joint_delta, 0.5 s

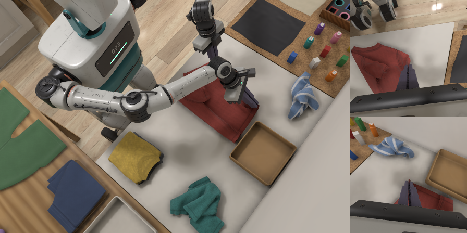R joints 96 -14 -101 50 -107 64 59, 644 142 35, 56 13 -82, 21 -98 -1, 4. L joints 105 58 -92 124 -89 87 -122, 425 222 65, 23 -3 -97, 13 99 0, 3. Torso joints 218. Base. Camera 692 -330 1065, -26 25 -93, 85 52 -10

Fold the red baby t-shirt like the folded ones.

R518515506514513541531502 L530409535516517519610497 B500500500
